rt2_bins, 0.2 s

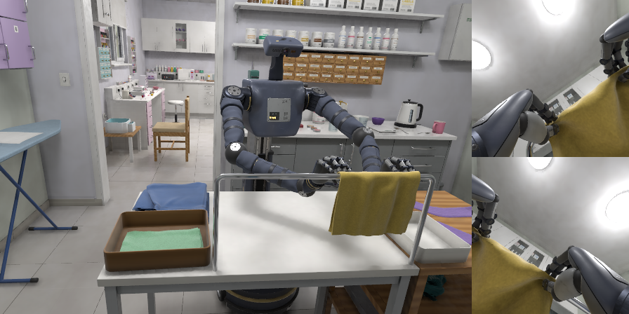R 749 -59 305, 99 -4 10, -9 9 99, 3, tips 16 36 124, 21 54 126, 4 55 125, -12 54 121, -28 51 110. L 783 111 304, 95 -31 10, 12 5 -99, 3, tips 15 -33 125, 22 -50 125, 4 -52 126, -13 -54 121, -27 -49 110. Base. Camera 1444 -625 614, -91 28 -31, 29 96 4

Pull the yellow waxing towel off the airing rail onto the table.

0 127 128 128 128 130 128 255 128 128 128 128 128 128 128 128 128 128 128 128 128 128 128 127 128 128 130 130 128 254 128 128 128 128 128 128 128 128 128 128 128 128 128 128 128 128 128 128
